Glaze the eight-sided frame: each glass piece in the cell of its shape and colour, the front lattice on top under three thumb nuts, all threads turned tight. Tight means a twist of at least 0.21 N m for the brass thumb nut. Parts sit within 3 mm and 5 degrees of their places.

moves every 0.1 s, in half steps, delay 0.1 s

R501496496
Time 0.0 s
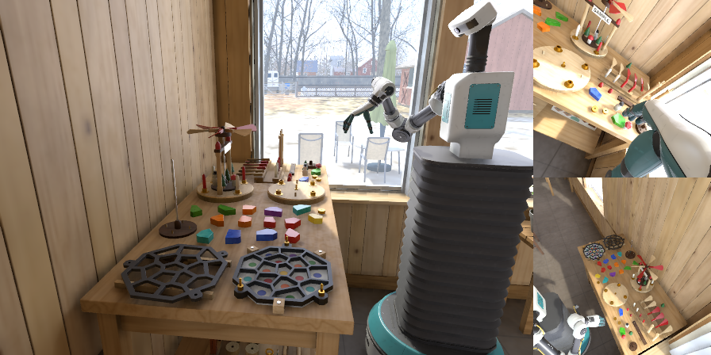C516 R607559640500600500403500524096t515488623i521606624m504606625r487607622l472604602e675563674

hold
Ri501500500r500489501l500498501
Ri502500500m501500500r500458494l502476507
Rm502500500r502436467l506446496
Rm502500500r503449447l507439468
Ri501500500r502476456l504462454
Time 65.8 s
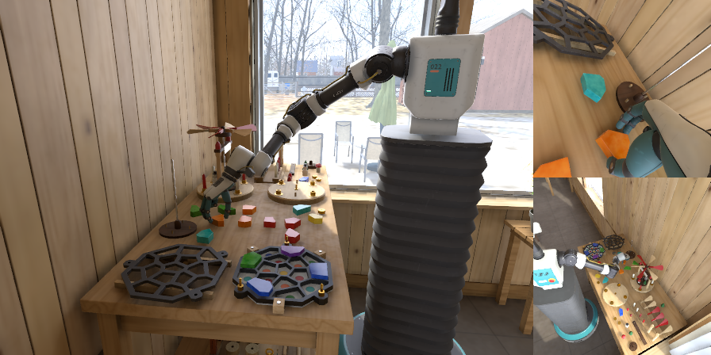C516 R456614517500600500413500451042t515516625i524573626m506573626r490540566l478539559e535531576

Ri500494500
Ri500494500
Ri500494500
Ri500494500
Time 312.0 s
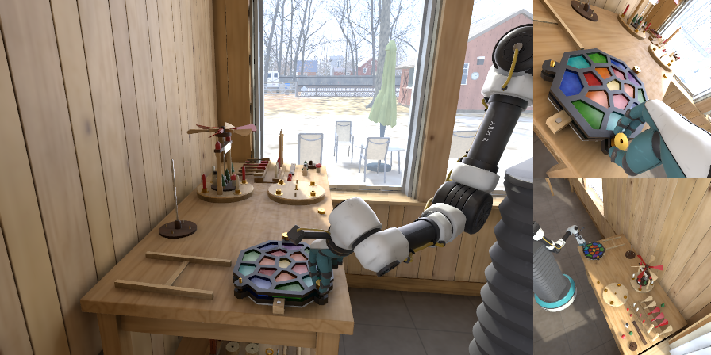C516 R530609411500600500485500599018t519530624i524562625m505564626r490543556l478542551e607567420

R506496499500502500500t499516495
Rt498516495m500487495
Rt497516495i498493498
Rt496517494
hold
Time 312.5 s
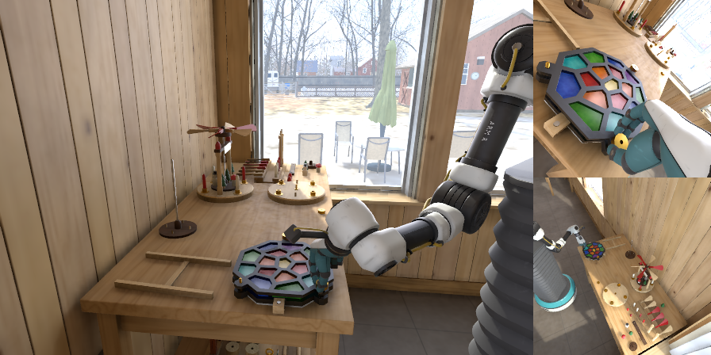C516 R529609411500600500487500599017t521531624i523562624m506564626r490543556l478542551e606566420

Rt495517495
hold
Rt494516494i499493498m500487494
R504498499500496500500t497508497i500497499m500493497
R504498499500488500500t501500500i500500499m500499500
R504498499500484500500t501498500i500502500m500502500
R504498499500482500500t500496500i500504500m500504500
R504498499500466500500t497494500i500507501m500507500r500499502l500499501
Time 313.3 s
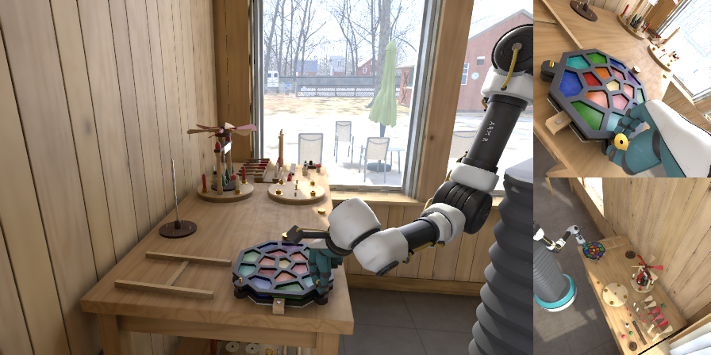C516 R530609411500600500481500598021t522529624i523564624m506566626r490543556l478542551e608567421

R502498498500438500500t494493500i500508500m500506499r501497503l500500503
R502498500500414500500t495496501i500504501r500498506l500499504
R502496500500404500500t496498500r500499504l501497504
R502496500500400500500t498500500m501500500l501498505
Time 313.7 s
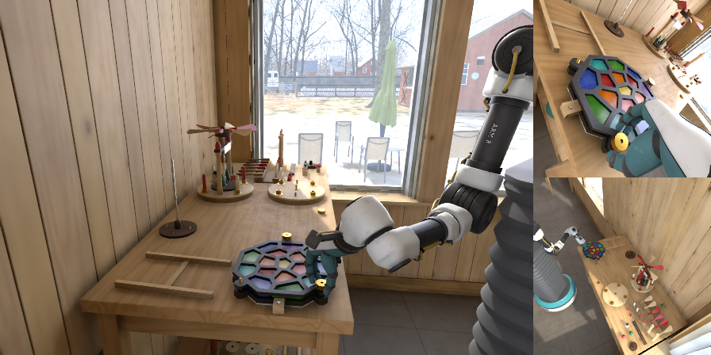C516 R530609411501600500443500582035t517522624i524571625m506572625r490540560l478541554e617569429

R502496498500400500500m500499500r500500502
R502498498500402502500r500500502
R502498498498402502500m500499500r500500502l500500502
R500498498498422500500r500500502
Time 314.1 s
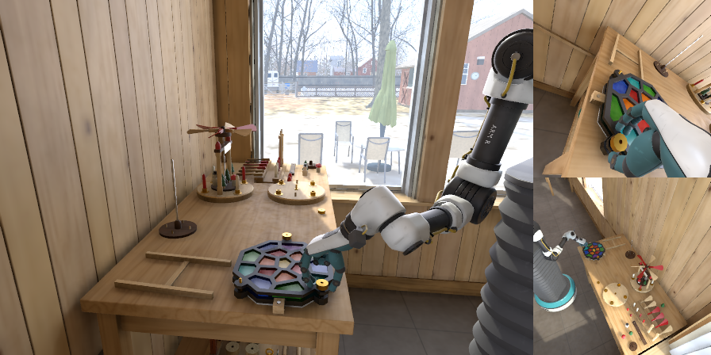C516 R530609411500600501405500531034t516523624i523571626m506572625r490540563l479539559e623568446

R500496498500454500500r500500502
Rr500500502
hold
hold
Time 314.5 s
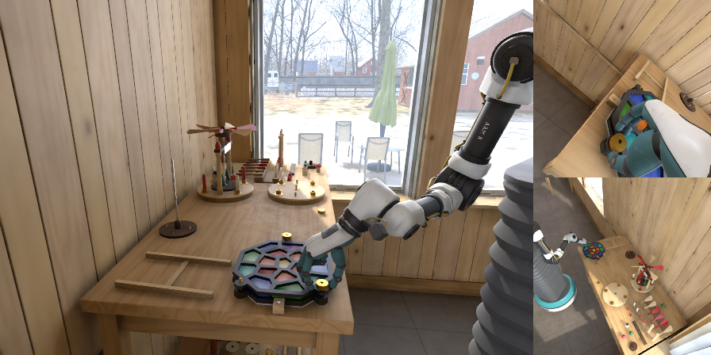C516 R530609411500600501400500504034t516523624i523571626m506571625r490540565l478539560e623566453

Rt499504500i500494500m500496500
hold
Rt500504500i500494499m500496500
Rt500504500i500496499m500496500
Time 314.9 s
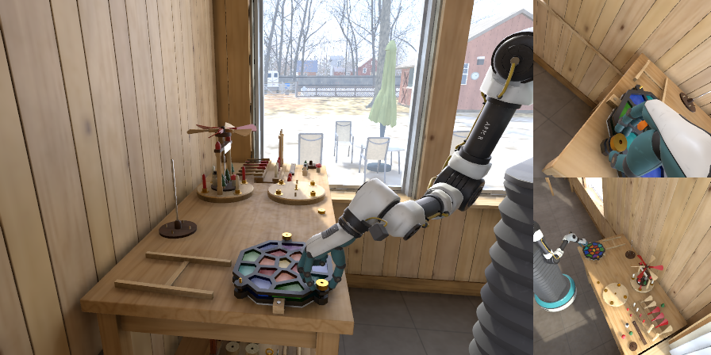C516 R530609411500600500400500504027t515525624i524567626m506568625r490540566l478539560e623566453

Rt500499500i500497500m500496500
Rt500501500i500501500m500501500
Rt501515496i499493498m500495498r500500499l501500498
Rt503531489i498486495m499488494r500500497l501500497
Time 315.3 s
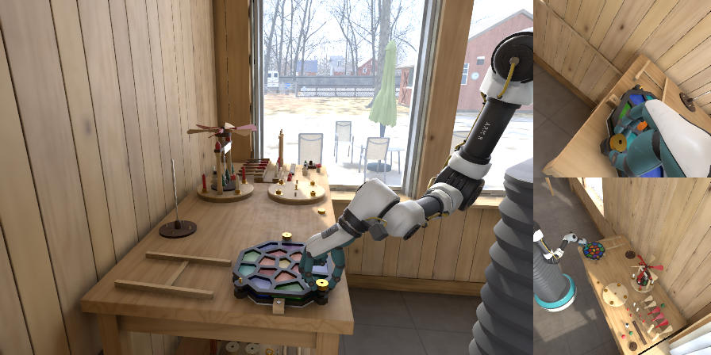C516 R530609411500600500400500504025t515525624i524565625m506566625r490540566l478539560e623566453

Rt505540482i497481493m499482492
Rt505537483r500500497l501500497
Ri497481493r500500497
R498496500500500500500t505534485i498482493m499484493l501500498
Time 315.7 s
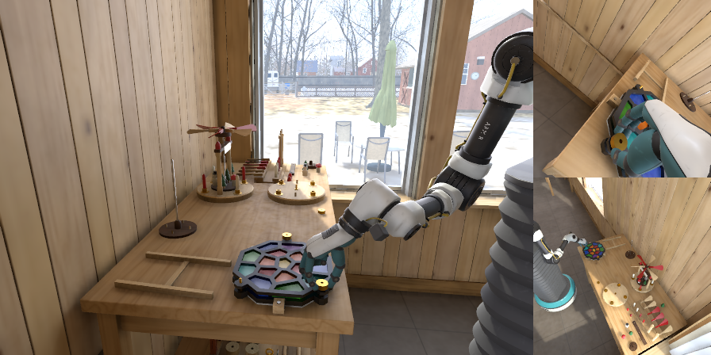C516 R530609411500600500400500504019t514530624i523563625m506564624r490540562l479539556e623566453

Rt505531487i498484494m499486494r500500497l500500498
Rt505528489i497486495m499488495l500500498
R498498498500518500500t504525491i497488496m500490496r500501497l500500498
R498498498500550500500t504522493i498489497m500491497l500501498
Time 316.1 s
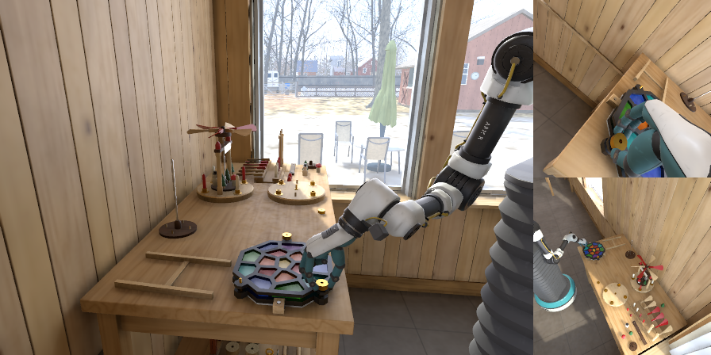C516 R530609411500600500400500504019t514529624i524562625m505563624r490540559l479539554e623566453

R500498498500578500500t504520494i498490497m500492497r500501498
R500498500502592500500t506520494i498491497l500501499
R500498498502576500500t506518495i498492497m500492497r499501499l500501499
R500496498502544500500t507517495m500493497
